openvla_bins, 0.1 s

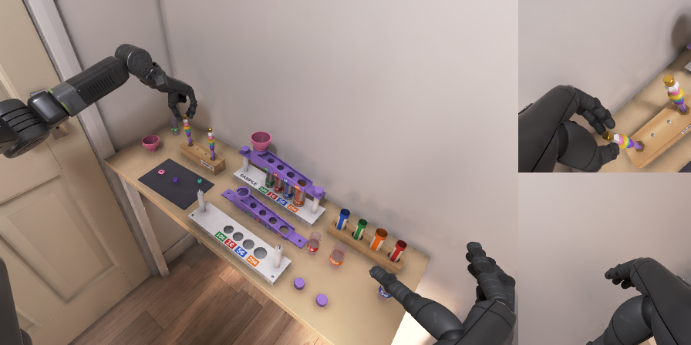R 205 113 357, -4 -44 90, 97 -24 -7, 96, tips 15 -12 123, 21 106 124, 4 106 125, -13 107 122, -28 104 102. L -234 -180 918, -3 73 68, -75 44 -50, 17, tips 16 -30 125, 24 -63 126, 6 -63 126, -10 -42 58, -22 -41 52. Base. Camera 659, 2 -73 -68

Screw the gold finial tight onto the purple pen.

128 128 128 128 128 128 255 128 128 128 128 128 128 128 128 128 128 128 128 128 128 128 128 128 128 128 102 103 49 128 128 128 128 129 128 128 128 128 128 128 128 128 128 128 128 128 128
